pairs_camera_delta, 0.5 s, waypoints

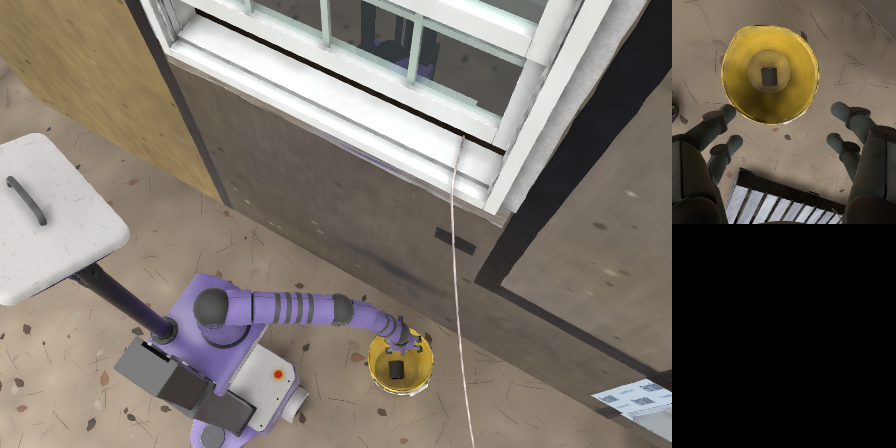R 263 474 2142, 18 39 90, 98 -9 -15, 95, tips 18 -56 147, 18 55 147, -18 55 147, -18 -55 147. Camera 2676, -3 -41 -91

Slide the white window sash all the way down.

position x=-47 y=-103 z=-148 rotation rx=+8.6 ry=+0.9 rz=-0.5 grip=+1 thumb thumb_x=+0 thumb_y=+0 thumb_z=+0 index index_x=+0 index_y=+1 index_z=+0 middle middle_x=+0 middle_y=+1 middle_z=+0 ring ring_x=+0 ring_y=+0 ring_z=+0
